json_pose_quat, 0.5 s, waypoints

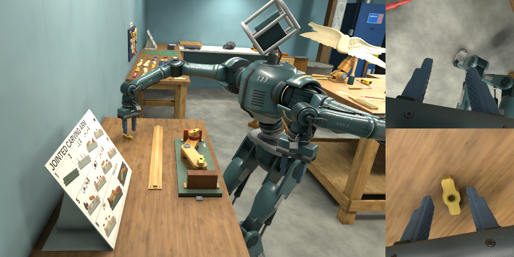R 566 -346 53, 0 0 -100, 90 43 0, 45. L 270 422 156, 0 0 -100, 33 -94 0, 45. Base. Camera 957 973 631, -46 -80 -38, -88 47 6
{"right": {"position": [0.566, -0.346, 0.053], "rotation": [0.000, -0.533, -0.846, 0.000], "gripper": 0.045}, "left": {"position": [0.270, 0.422, 0.156], "rotation": [0.002, -0.985, -0.170, -0.001], "gripper": 0.045}, "base": [0.000, 0.000, 0.000]}

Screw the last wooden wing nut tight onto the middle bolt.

{"right": {"position": [0.572, -0.358, 0.025], "rotation": [-0.001, -0.533, -0.846, 0.000], "gripper": 0.036}}
